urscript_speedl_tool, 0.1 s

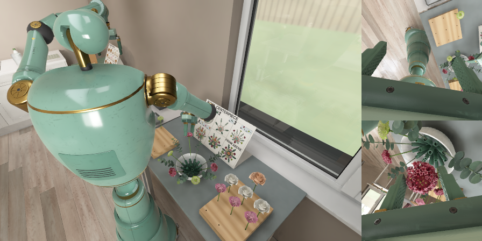R 23 789 886, -10 74 -67, 64 56 52, 53. L -408 323 1067, 0 100 0, 100 0 4, 110. Base. Camera 1816, -2 61 79, 100 3 0

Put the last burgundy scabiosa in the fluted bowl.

speedl(in_tool([0.109, 0.091, 0.006, 0.00, 0.00, 0.00]), a=5) # right
rq_move(155) # right
speedl(in_tool([0.000, 0.000, 0.000, 0.00, 0.00, 0.00]), a=5) # left
rq_move(0) # left
set_base([0.000, 0.000, 0.00])
